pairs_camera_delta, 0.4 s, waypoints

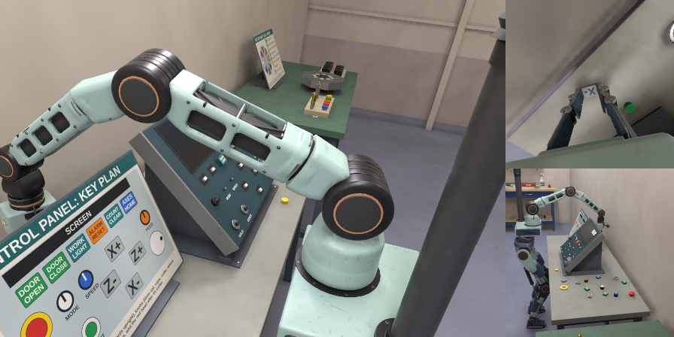R -474 228 879, -9 88 47, 70 -28 66, 31. Base. Camera 1480, 9 -88 -47

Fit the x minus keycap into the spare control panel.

position x=+37 y=-129 z=-27 rotation rx=-1.0 ry=+10.8 rz=+5.9 grip=-9
